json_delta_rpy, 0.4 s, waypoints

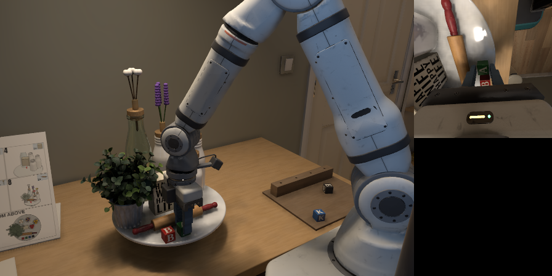R 376 260 111, 0 1 -100, -100 3 0, 31. Base. Camera -209 559 591, 79 -49 -37, -53 -85 0

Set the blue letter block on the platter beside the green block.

{"arm": {"position": {"x": -1.8, "y": -39.7, "z": 57.1}, "rotation": {"roll": 6.3, "pitch": 0.7, "yaw": -1.8}, "grip": 0.38}, "base": {"forward": -0.1, "left": 0.0, "turn_left": 0.0}}
